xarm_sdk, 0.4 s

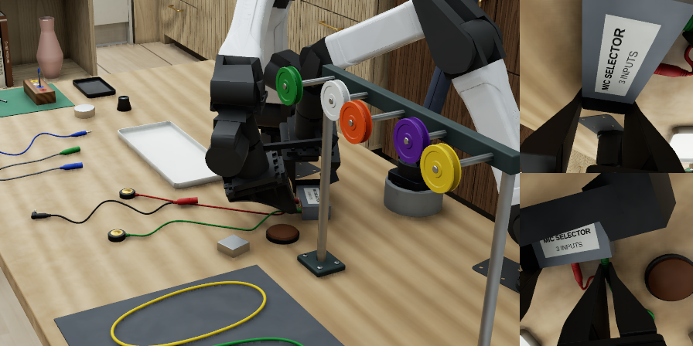R 202 -86 23, -31 4 -95, 56 82 -15, 8. L 121 -136 18, -22 -31 -92, 81 -58 0, 48. Camera 1036 866 645, -57 -71 -41, -78 62 1
right.set_servo_cartesian([202.1, -85.8, 22.9, -171.1, -16.0, 143.1])
right.set_gripper_position(87)
left.set_servo_cartesian([120.6, -135.9, 18.0, 180.0, 22.5, 54.4])
left.set_gripper_position(542)

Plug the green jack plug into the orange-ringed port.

right.set_servo_cartesian([202.1, -86.0, 22.8, -171.1, -16.0, 142.9])
right.set_gripper_position(0)
left.set_servo_cartesian([120.7, -135.9, 18.0, 180.0, 22.5, 54.4])
left.set_gripper_position(423)
